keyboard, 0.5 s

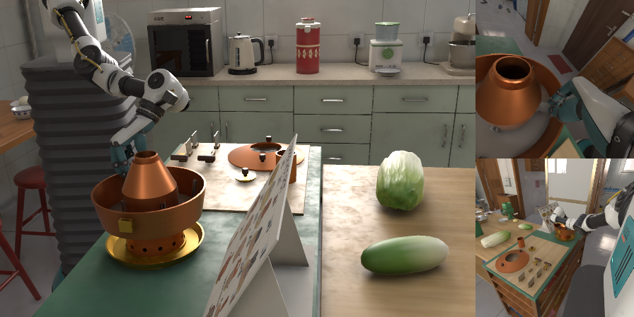R -263 421 1021, 7 97 -22, -89 -4 -45, 0, tips 15 40 125, 24 52 126, 6 55 125, -10 43 56, -22 42 50. Base. Camera 567, -1 36 93, 100 4 0

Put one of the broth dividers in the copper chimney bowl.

> f12
